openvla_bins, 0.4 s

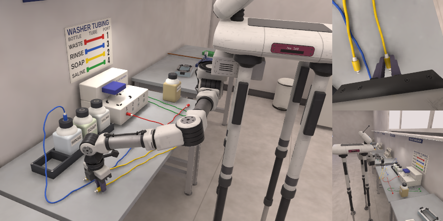R -261 309 1163, 5 84 54, 76 32 -57, 16. Base. Camera 823, 4 -89 -45

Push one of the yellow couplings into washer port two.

130 111 126 128 130 129 0 128 128 128
